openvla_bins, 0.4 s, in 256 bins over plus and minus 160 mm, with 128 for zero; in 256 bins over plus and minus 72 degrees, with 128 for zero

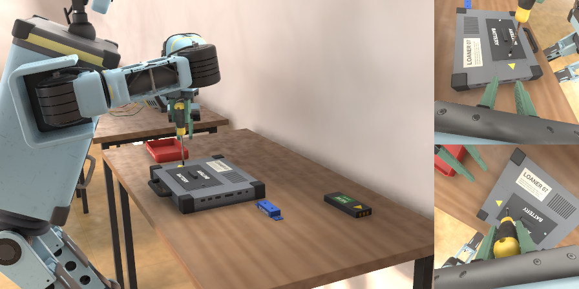R -112 -81 1647, 4 95 32, 94 8 -34, 33. L -110 -31 1795, 5 83 -56, -100 5 -1, 30. Base. Camera 584, -5 -96 -28

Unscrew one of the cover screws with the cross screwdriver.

129 129 127 131 214 154 0 128 128 128 128 128 128 69 128 128 128
